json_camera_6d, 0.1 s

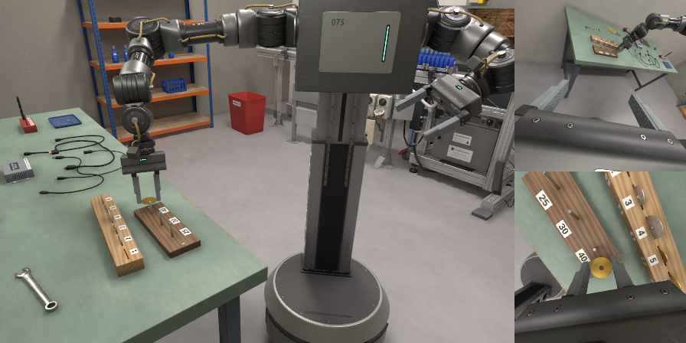R -294 70 960, 7 98 19, -95 12 -27, 39. L 355 -117 800, -87 47 16, -21 -64 74, 110. Camera 1375, 0 -91 -42
{"right": {"position": [-0.294, 0.070, 0.960], "rotation": [0.288, 0.158, -0.945, -0.955, 0.123, -0.270], "gripper": 0.039}, "left": {"position": [0.355, -0.117, 0.800], "rotation": [-0.449, -0.604, -0.658, -0.214, -0.642, 0.736], "gripper": 0.110}}

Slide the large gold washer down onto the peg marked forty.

{"right": {"position": [-0.290, 0.042, 0.938], "rotation": [0.287, 0.158, -0.945, -0.955, 0.122, -0.270], "gripper": 0.033}, "left": {"position": [0.356, -0.118, 0.800], "rotation": [-0.449, -0.605, -0.658, -0.214, -0.642, 0.736], "gripper": 0.110}}
